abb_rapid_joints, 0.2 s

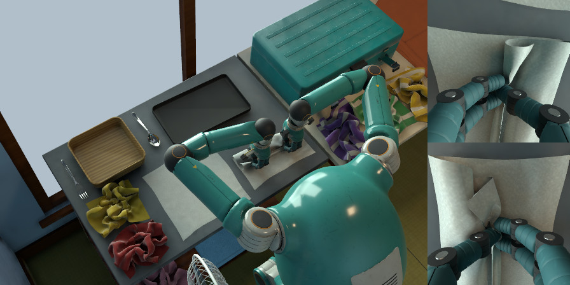R joints 100 64 -65 134 86 -91 -89, 378 -129 800, 3 1 -100, -100 -3 -3, 0, tips 0 -7 145, 12 3 146, -12 3 146. L joints 114 44 -77 122 -94 88 105, 382 12 801, 5 0 -100, 100 3 5, 0, tips 0 6 145, 12 -2 147, -12 -3 147. Torso joints 348. Base. Camera -315 675 2466, 43 -29 -85, -53 -85 2
T_ROB_R: MoveAbsJ [99.6,64.3,-64.9,134.3,85.7,-91.4,-89.2], vmax, fine, tool0;
T_ROB_R: g_MoveTo 0.0;
T_ROB_R: Set_thumb [0.0,-6.7,144.8];
T_ROB_R: Set_index [11.5,3.1,146.4];
T_ROB_R: Set_middle [-11.5,2.7,145.8];
T_ROB_L: MoveAbsJ [113.9,43.6,-76.5,121.8,-93.7,87.7,105.2], vmax, fine, tool0;
T_ROB_L: g_MoveTo 0.0;
T_ROB_L: Set_thumb [0.0,5.6,144.9];
T_ROB_L: Set_index [11.5,-1.8,146.8];
T_ROB_L: Set_middle [-11.5,-3.0,147.1];
Set_torso [348.5];
Set_base [0.0,0.0,0.0];

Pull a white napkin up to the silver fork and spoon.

T_ROB_R: MoveAbsJ [99.6,64.3,-65.0,133.1,84.1,-91.2,-90.5], vmax, fine, tool0;
T_ROB_R: Set_thumb [0.0,17.0,130.4];
T_ROB_R: Set_index [11.5,-16.8,135.4];
T_ROB_R: Set_middle [-11.5,-15.1,135.9];
T_ROB_L: MoveAbsJ [114.1,43.7,-76.8,120.3,-94.7,87.9,103.4], vmax, fine, tool0;
T_ROB_L: Set_thumb [0.0,-19.0,130.1];
T_ROB_L: Set_index [11.5,18.8,135.3];
T_ROB_L: Set_middle [-11.5,18.3,135.6];
Set_base [-0.2,-0.1,0.0];
